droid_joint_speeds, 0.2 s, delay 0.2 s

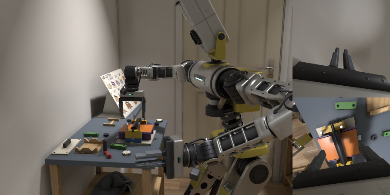R joints 76 63 -72 125 -92 98 -7, 356 -239 130, 0 0 -100, 93 -38 0, 98. L joints 54 96 -96 132 -58 -53 43, 428 369 170, 100 0 0, 0 0 100, 13. Torso joints 374. Base. Camera 549 1114 511, -19 -96 -21, -98 19 -2

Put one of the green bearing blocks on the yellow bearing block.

[0.04, -0.68, -0.12, -0.66, -0.16, -0.01, 0.31, 0.11, 0.00, 0.00, 0.00, 0.00, 0.01, 0.00, -0.01, 0.88, 0.000, 0.000, 0.000, 0.00]
